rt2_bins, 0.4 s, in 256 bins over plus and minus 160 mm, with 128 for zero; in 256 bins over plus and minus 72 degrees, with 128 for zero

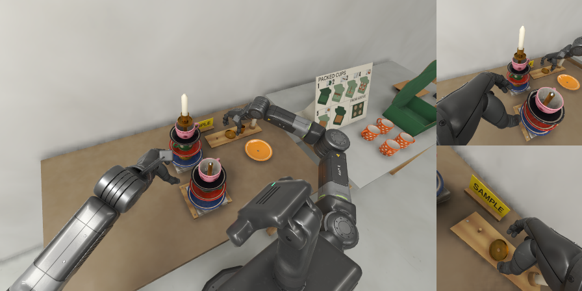R 678 -327 57, 0 1 -100, 100 6 0, 67, tips 14 6 124, 23 88 125, 7 87 125, -10 41 66, -21 39 60. L 490 77 252, -10 -56 -82, -99 17 0, 60, tips 15 -9 124, 24 -84 126, 7 -84 125, -10 -41 66, -21 -39 59. Base. Camera 158 210 786, 48 -43 -76, -57 -81 10

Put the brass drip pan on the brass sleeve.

0 128 128 127 128 128 128 78 128 128 128 128 128 128 128 128 128 128 128 128 128 128 128 128 128 128 128 128 128 96 128 128 128 128 128 128 128 128 128 128 128 128 128 128 128 128 128 128
